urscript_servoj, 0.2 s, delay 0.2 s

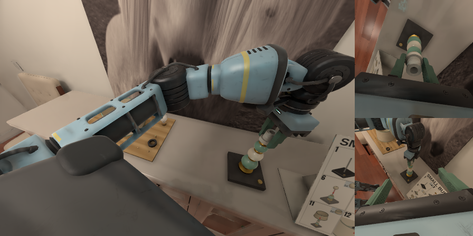R joints 99 59 -18 107 -63 95 -26, 406 -276 467, 36 75 -56, 93 -22 31, 110. L joints 116 2 -80 71 -88 101 -165, 508 -41 212, 0 0 -100, 82 57 0, 37. Torso joints 459. Base. Head 35 41. Camera 150 49 504, 62 44 -65, 58 -82 0
servoj([1.7295, 1.0316, -0.3209, 1.8639, -1.1035, 1.6530, -0.4611]) # right
rq_move(0) # right
servoj([2.0269, 0.0278, -1.3976, 1.2339, -1.5272, 1.7693, -2.8834]) # left
rq_move(169) # left
set_torso([0.459])
set_base([0.000, 0.000, 0.0000])
set_head([0.6180, 0.7114])

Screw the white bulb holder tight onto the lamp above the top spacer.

servoj([1.7290, 1.0317, -0.3208, 1.8632, -1.1035, 1.6530, -0.4620]) # right
servoj([2.0271, 0.0254, -1.3976, 1.2297, -1.5276, 1.7691, -2.9247]) # left
rq_move(134) # left
